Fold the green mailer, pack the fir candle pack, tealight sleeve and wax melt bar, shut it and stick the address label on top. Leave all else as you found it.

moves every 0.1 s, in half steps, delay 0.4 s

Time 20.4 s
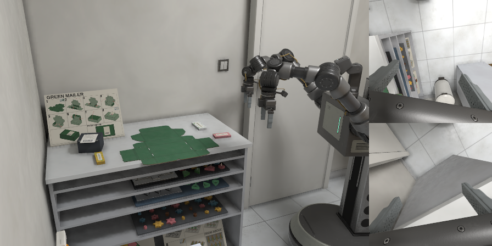C520 R598650743500600500502500400110e657579766 L596634610500600500502500400110e659575603

hold
R500498500 L500498500
R500492500e500492500 L500492500e500492500
R500482500e500482500 L500482500e500482500
R500474500e500474500 L502472499e499472498
R502466499e500466500 L502466499e499466498
R500458500e500460500 L500458500e500460500
R500448500e501452498 L500450500e500454506
R500442500e503450495 L500442500e500452515
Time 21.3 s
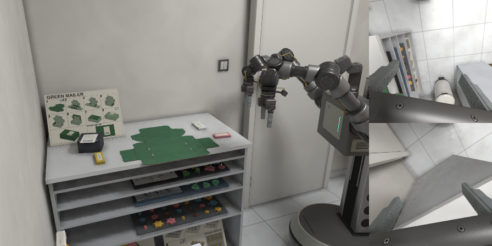C520 R598649743500600500502500400110e657578766 L596633610500600500502500400110e659573603

R502446499e503450495 L500444500e499454511
R502448499e501452498 L500448500e500454506
R500452500e500452500 L500454500e500454500
R500454500e500454500 L500454500e500454500
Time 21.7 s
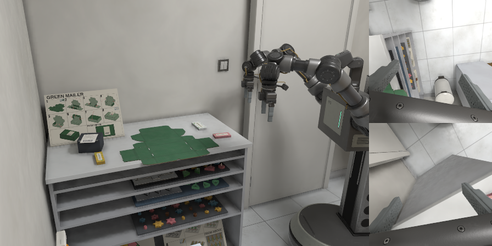C520 R598641743500600500502500400110e657570766 L596624610500600500502500400110e659566604

R500454500e500454500 L500454500e500454500
R500456500e499454502 L500454500e501452498
R500454500e500454500 L500454500e501452498
R502452499e500452500 L500452500e500454500
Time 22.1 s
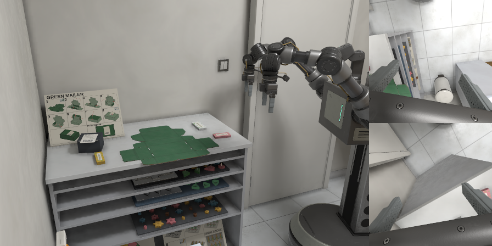C520 R598630743500600500502500400110e658560765 L596614610500600500502500400110e659557605

R502452499e500452500 L500452500e500454500
R500452500e500452500 L500452500e500454500
R500454500e500454500 L502454499e501452498
R500452500e499454498 L500452500e500454500
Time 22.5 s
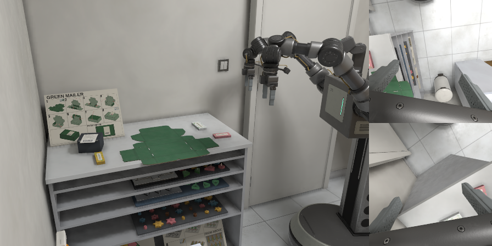C520 R598621743500600500502500400110e658551765 L596605610500600500502500400110e659547605

R500454500e500454500 L500454500e498454501
R500452500e500452500 L500452500e500454500
R500454500e500454500 L500454500e501452498
R500452500e500454500 L500452500e500454500
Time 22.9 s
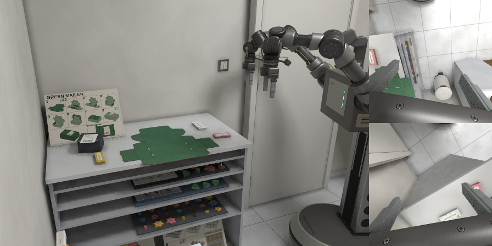C520 R598613743500600500502500400110e658542765 L596597610500600500502500400110e659538605

R502452499e500452500 L500450500e500454500
R502452499e500452500 L500452500e500452500
R500452500e500452500 L502454499e500452500
R500454500e500454500 L502454499e500454500
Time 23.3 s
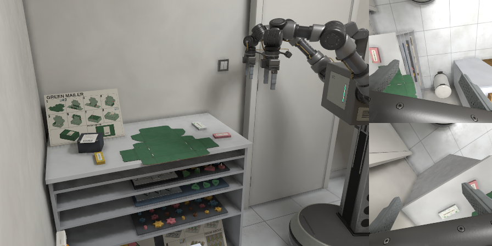C520 R598603743500600500502500400110e658533765 L596586610500600500502500400110e659529605

R500456500e500456500 L500454500e501454498
R500454500e501454502 L500454500e502454499
R500452500e500454500 L500452500e500454500
R500452500e500454500 L500452500e498454501
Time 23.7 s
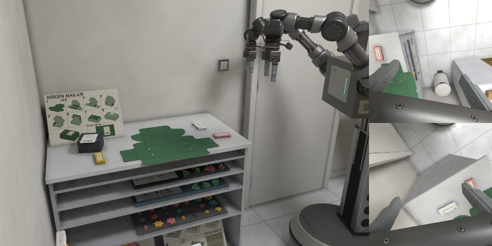C520 R598593743500600500502500400110e658523765 L596577610500600500502500400110e659520605

R502454499e500452500 L500454500e500452500
R502456499e501454502 L500456500e501452498
R500458500e499456504 L500458500e502452491
R500464500e498460507 L502464499e499456484
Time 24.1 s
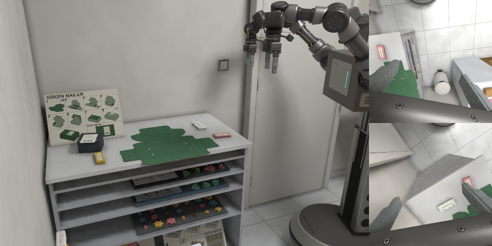C520 R598586743500600500502500400110e658514765 L596569610500600500502500400110e659511605

R500474500e497470505 L502474499e498468488
R500484500e499482502 L500484500e500482494
hold
L500498500
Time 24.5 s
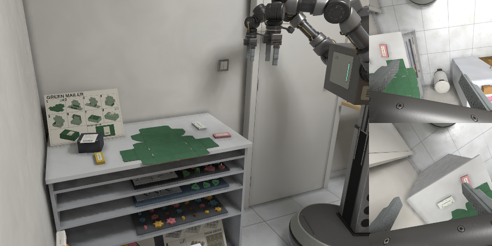C520 R598577743500600500502500400110e658505765 L596560610500600500502500400110e659501605

hold
hold
hold
B500500501
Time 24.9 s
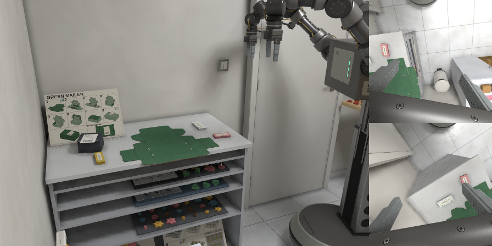C520 R598572743500600500502500400110e657501766 L596556610500600500502500400110e659497603

B500500507
B500500519
R499500498 B500500533
R500498492 L500500494 B500500545
L502500491 B500500555
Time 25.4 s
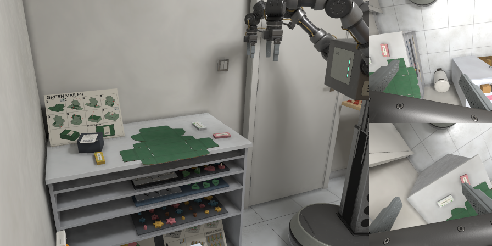C520 R598572743500600500502500400110e657501766 L596556610500600500502500400110e659497603

B500500563
B500500571
R502500499 L504498499 B500500575
B500500578
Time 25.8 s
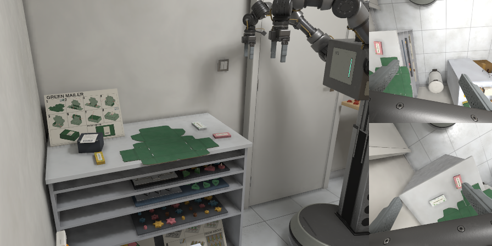C520 R592572731500600500511500401110e650501759 L602556598500600500511500401110e666497596

R501498498 B500500578
B500500576
B500500571
B500500565
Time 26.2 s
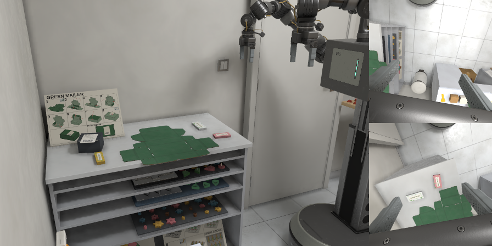C520 R584572699500600500531500405110e634501738 L621556571500600500531500405110e683497582

R499500504 B500500555
B500500546
L497498505 B500500534
R499500504 L497500503 B500500522
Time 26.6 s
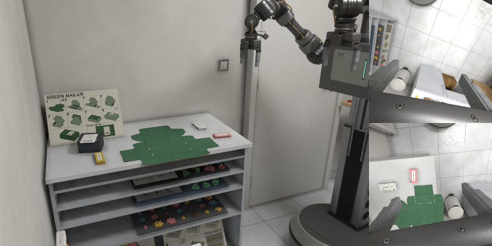C520 R583572663500600500551500414110e623501712 L647556546500600500551500414110e705497572

L495500504
R498500507 B502500501
B507500498
B512500498
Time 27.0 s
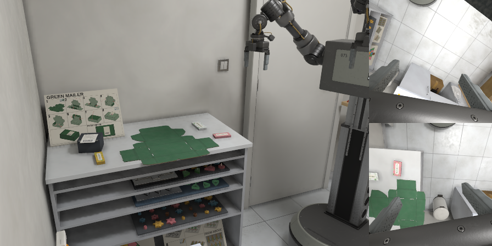C520 R586572641500600500563500422110e619501696 L666556535500600500563500422110e720497568

B517500497
B522500496
B528500496
B532500496
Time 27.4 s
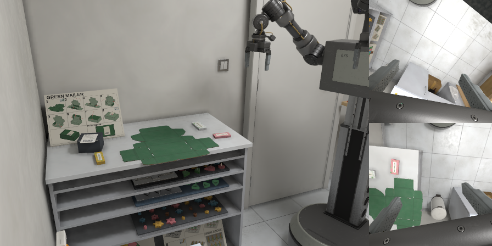C520 R586572639500600500564500423110e617501694 L667555534500600500564500423110e720497567

B536500495
B541500494
B546500493
B549500493
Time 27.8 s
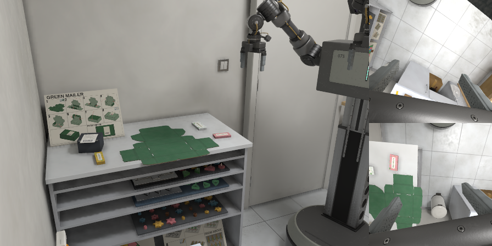C520 R579572634500600500563500423110e610501689 L659556528500600500563500422110e712497562

B552500493
B556500492
B559499491
B562499491
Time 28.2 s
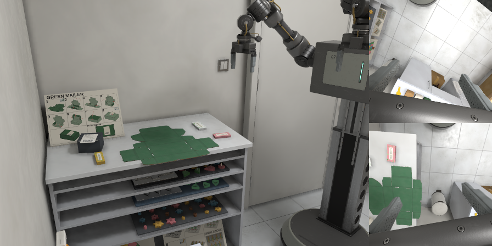C520 R565572626500600500562500422110e598501680 L643555519500600500562500421110e697497551

B565499492
B568500493
B569500492
B570499491
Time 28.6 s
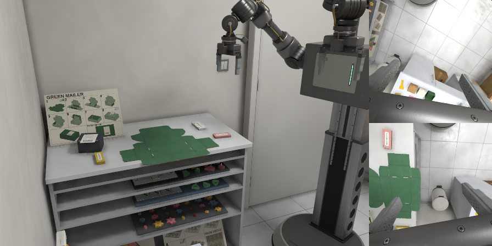C520 R545572615500600500560500420110e580501669 L621556506500600500560500420110e676497537

B571499489
R501498504 B573499491
B573499491
B572499491
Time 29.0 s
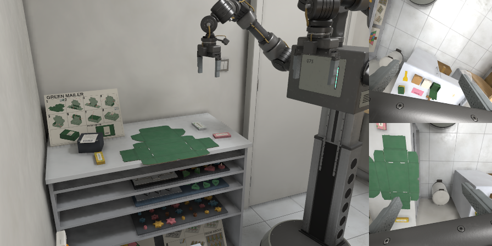C520 R521572602500600500558500419110e557501654 L595556491500600500558500419110e651497521

B573499491
B573499491
B571500492
B570500492
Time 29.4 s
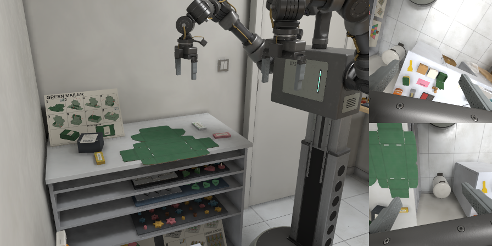C520 R496572590500600500556500417110e533501641 L566556476500600500556500417110e622497505

B568499490
B566499490
B563500493
B561500493
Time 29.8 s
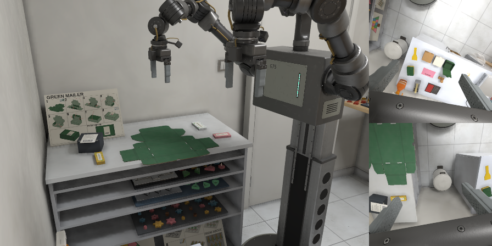C520 R469572576500600500554500416110e508501627 L536556461500600500553500415110e594497488

B558499491
B555499492
B552500494
B548500495
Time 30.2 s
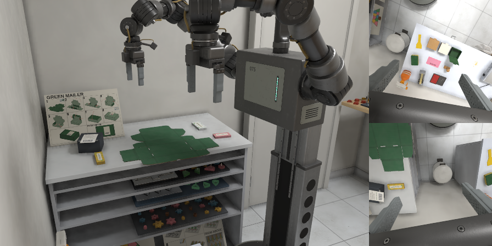C520 R444572566500600500551500414110e485501615 L509556449500600500551500414110e567497474

B544500494
B539500494
B534500495
B530500496
